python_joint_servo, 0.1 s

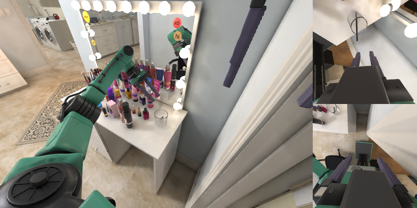R joints 158 11 -101 74 154 -111 69, 331 -4 519, 0 0 -100, 0 -100 0, 80. L joints 66 52 -35 63 102 -101 78, 543 317 237, 14 -67 -73, 90 -23 37, 28. Torso joints 716. Camera 125 47 613, 65 40 -65, 53 -85 0
right.servo_j([2.752, 0.196, -1.758, 1.284, 2.691, -1.938, 1.199])
right.gripper.move(0.080)
left.servo_j([1.143, 0.916, -0.605, 1.098, 1.781, -1.761, 1.363])
left.gripper.move(0.028)
torso.move(0.716)

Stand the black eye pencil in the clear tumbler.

finish()
